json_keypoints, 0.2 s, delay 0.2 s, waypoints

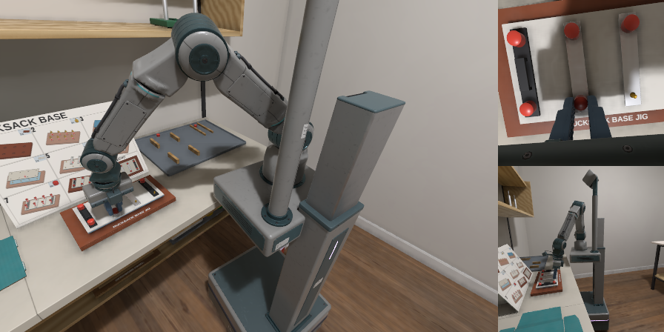R 251 513 56, 21 4 -98, 17 -99 -1, 16. Base. Camera -375 513 593, 64 -53 -56, -59 -80 8
{"arm": {"points": [226.3, 508.3, 173.1, 248.1, 531.0, 56.0, 254.2, 495.9, 55.7]}, "base": [0.0, 0.0, 0.000]}

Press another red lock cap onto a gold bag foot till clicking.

{"arm": {"points": [226.2, 508.9, 172.2, 246.6, 536.5, 54.7, 254.7, 489.6, 54.8]}, "base": [-0.1, 0.0, 0.001]}
